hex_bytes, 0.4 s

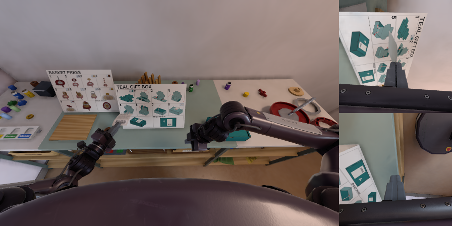R 90 543 214, -34 93 16, 1 18 -98, 0. L -258 498 281, 34 17 92, 0 -98 18, 0. Base. Head 0 54. Camera 700, 0 81 58, 100 0 0

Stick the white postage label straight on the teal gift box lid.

8047FE800800800800FF27FD801803800800800FFF7C61FC7F6800800
